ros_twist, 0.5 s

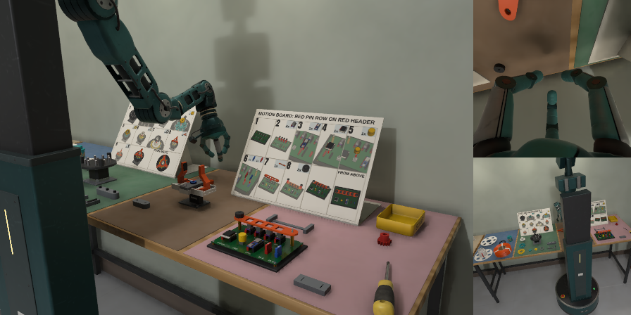R 593 3 88, 41 8 -91, 64 68 35, 36, tips 0 -26 153, 23 13 153, -23 13 153. Base. Camera -536 -793 414, 82 52 -24, 53 -85 -2

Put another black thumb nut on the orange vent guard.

twist: {linear: {x: -0.040, y: -0.021, z: 0.011}, angular: {x: -0.38, y: 0.26, z: 1.20}}
gripper: {position: 0.036}
thumb: {thumb_x: 0.000, thumb_y: 0.000, thumb_z: 0.000}
index: {index_x: 0.000, index_y: 0.000, index_z: 0.000}
middle: {middle_x: 0.000, middle_y: 0.000, middle_z: 0.000}
cmd_vel: {linear: {x: 0.000, y: 0.000}, angular: {z: 0.000}}
